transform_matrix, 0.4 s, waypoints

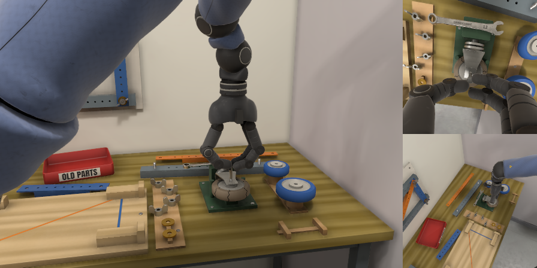R 402 -708 104, -1 1 -100, -6 -100 -1, 0, tips 0 -13 158, 15 12 160, -15 8 159. Base. Camera -316 -415 434, 91 -28 -30, -30 -96 -2
matrix: 0.998 -0.059 -0.009 0.402 -0.059 -0.998 0.008 -0.708 -0.009 -0.007 -1.000 0.104; gripper: 0.000; thumb: 0.000 -0.013 0.158; index: 0.015 0.012 0.160; middle: -0.015 0.008 0.159
base: 0.000 0.000 0.000

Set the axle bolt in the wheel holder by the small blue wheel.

matrix: 0.986 -0.166 -0.006 0.411 -0.166 -0.986 0.010 -0.728 -0.007 -0.009 -1.000 0.124; thumb: 0.000 -0.010 0.157; index: 0.015 0.009 0.159
base: 0.000 0.001 0.001
